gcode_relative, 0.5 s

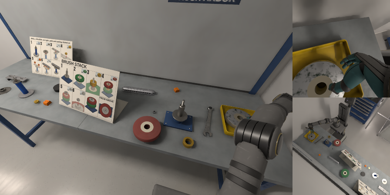R 558 -243 54, 60 29 -75, -68 -32 -66, 59, tips 13 5 104, 18 79 105, 4 73 105. Base. Head 16 43. Camera 21 180 625, 71 20 -68, 27 -96 0

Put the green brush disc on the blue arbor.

G91 G1 X5.3 Y31.4 Z41.5 A-3.3 B0.6 C23.3 S56.4
M100 (index) 0.0 -5.0 1.1
M100 (middle) 0.1 1.2 0.0
